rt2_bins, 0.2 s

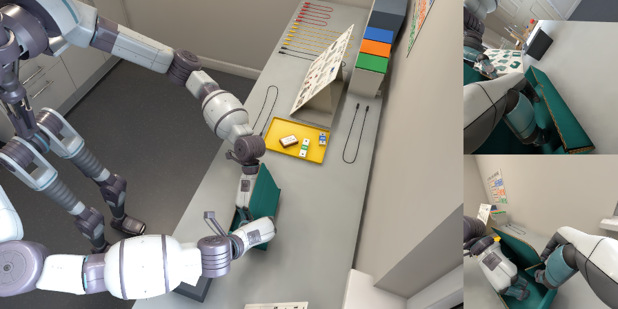R 849 -33 927, -16 59 -79, 87 47 17, 5, tips 20 40 152, 24 76 153, 9 55 79. L 811 56 801, 38 0 -93, -4 100 -2, 48, tips 15 -10 152, 20 -103 154, 9 -54 91. Base. Camera 960 -498 1878, -24 57 -79, 93 37 -1

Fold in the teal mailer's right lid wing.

0 129 129 129 134 134 110 255 128 130 127 129 126 127 128 128 128 128 128 128 128 128 128 160 128 128 128 128 128 128 128 128 128 128 128 128
